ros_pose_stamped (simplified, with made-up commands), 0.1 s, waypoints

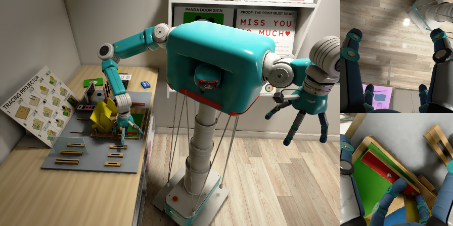R 324 -303 45, 2 -2 -100, 59 -81 3, 126, tips 0 -85 117, 98 0 106, 0 62 124, 11 0 104. L 265 390 464, 0 0 -100, 0 -100 0, 126, tips 0 73 123, 73 0 123, 0 -73 123, -73 0 123. Base. Camera 829 377 862, -61 -47 -63, -62 78 2
right_pose: {position: {x: 0.3242, y: -0.3031, z: 0.0446}, orientation: {x: 0.950, y: 0.312, z: 0.006, w: 0.011}}
right_gripper: {position: 0.1261}
right_thumb: {thumb_x: 0.0000, thumb_y: -0.0853, thumb_z: 0.1168}
right_index: {index_x: 0.0984, index_y: 0.0000, index_z: 0.1061}
right_middle: {middle_x: 0.0000, middle_y: 0.0623, middle_z: 0.1243}
right_ring: {ring_x: 0.0107, ring_y: 0.0000, ring_z: 0.1044}
left_pose: {position: {x: 0.2652, y: 0.3903, z: 0.4638}, orientation: {x: 1.000, y: 0.000, z: -0.001, w: 0.000}}
left_gripper: {position: 0.1261}
left_thumb: {thumb_x: 0.0000, thumb_y: 0.0727, thumb_z: 0.1231}
left_index: {index_x: 0.0728, index_y: 0.0000, index_z: 0.1231}
left_middle: {middle_x: 0.0000, middle_y: -0.0728, middle_z: 0.1231}
left_ring: {ring_x: -0.0728, ring_y: 0.0000, ring_z: 0.1231}
base: {forward: 0.0000, left: 0.0000, turn_left: 0.000}

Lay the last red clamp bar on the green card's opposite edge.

right_pose: {position: {x: 0.3244, y: -0.3032, z: 0.0488}, orientation: {x: 0.950, y: 0.312, z: 0.006, w: 0.012}}
right_thumb: {thumb_x: 0.0000, thumb_y: -0.0779, thumb_z: 0.1204}
right_index: {index_x: 0.0978, index_y: 0.0000, index_z: 0.1061}
right_middle: {middle_x: 0.0000, middle_y: 0.0622, middle_z: 0.1233}
right_ring: {ring_x: 0.0107, ring_y: 0.0000, ring_z: 0.1051}
left_pose: {position: {x: 0.2653, y: 0.3907, z: 0.4635}, orientation: {x: 1.000, y: 0.000, z: 0.000, w: 0.000}}
base: {forward: 0.0001, left: 0.0000, turn_left: -0.001}
